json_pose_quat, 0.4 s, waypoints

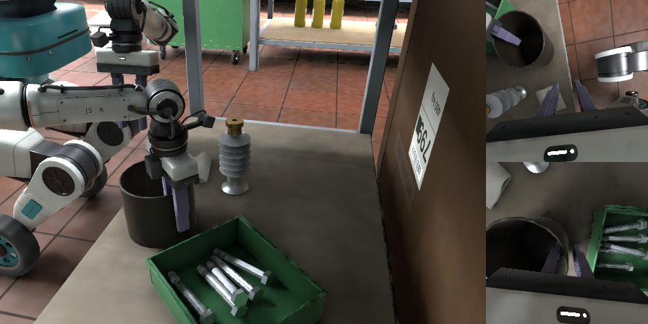R 502 -289 62, 1 2 -100, 71 -71 -1, 30. L 331 -104 169, 1 -18 -98, -100 3 -2, 40. Camera 755 -867 580, -17 83 -53, 98 21 1
{"right": {"position": [0.502, -0.289, 0.062], "rotation": [0.008, -0.924, -0.382, -0.008], "gripper": 0.030}, "left": {"position": [0.331, -0.104, 0.169], "rotation": [0.056, 0.693, -0.716, 0.068], "gripper": 0.040}}

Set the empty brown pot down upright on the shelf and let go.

{"right": {"position": [0.502, -0.289, 0.070], "rotation": [0.007, -0.924, -0.382, -0.008], "gripper": 0.044}, "left": {"position": [0.330, -0.104, 0.169]}}
